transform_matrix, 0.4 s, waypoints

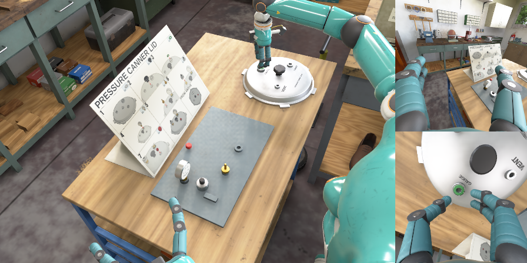R 529 -547 939, 0 -4 -100, -62 79 -3, 35, tips 0 -27 145, 12 25 147, -12 25 146. L 451 288 1182, 88 -47 -7, -47 -88 2, 126, tips 0 75 145, 12 -74 147, -12 -74 147. Base. Camera 211 446 1709, 35 -56 -75, -88 -47 -7
right matrix: -0.788 -0.615 -0.001 0.529 -0.615 0.788 -0.041 -0.547 0.026 -0.032 -0.999 0.939; gripper: 0.035; thumb: 0.000 -0.027 0.145; index: 0.012 0.025 0.147; middle: -0.012 0.025 0.146
left matrix: 0.077 -0.469 0.880 0.451 -0.013 -0.883 -0.470 0.288 0.997 0.024 -0.074 1.182; gripper: 0.126; thumb: 0.000 0.075 0.145; index: 0.012 -0.074 0.147; middle: -0.012 -0.074 0.147
base: 0.000 0.000 0.000

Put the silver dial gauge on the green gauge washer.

right matrix: -0.584 -0.739 0.334 0.537 -0.804 0.584 -0.112 -0.393 -0.112 -0.334 -0.936 0.965; gripper: 0.040; thumb: 0.000 -0.029 0.145; index: 0.012 0.028 0.147; middle: -0.012 0.028 0.146
left matrix: 0.077 -0.470 0.879 0.451 -0.012 -0.882 -0.471 0.288 0.997 0.026 -0.073 1.182
